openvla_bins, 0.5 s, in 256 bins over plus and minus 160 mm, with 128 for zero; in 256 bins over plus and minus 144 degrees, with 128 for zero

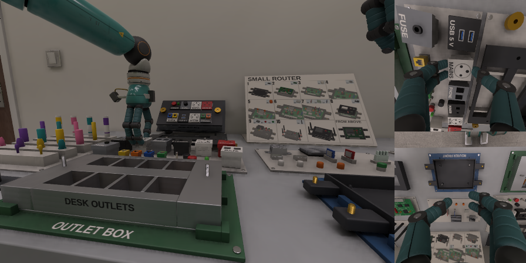R 264 -114 187, 0 99 16, -99 -2 11, 30, tips 0 -24 146, 12 23 147, -12 23 147. L -159 18 465, 0 99 15, 12 -15 98, 40, tips 0 29 145, 12 -28 146, -12 -28 146. Base. Camera 132, 0 -99 -16

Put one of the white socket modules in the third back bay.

128 128 128 128 128 128 62 128 128 128 128 128 128 128 128 128 133 93 109 128 128 128 50 128 127 128 128 130 128 128 129 128 128 128 128
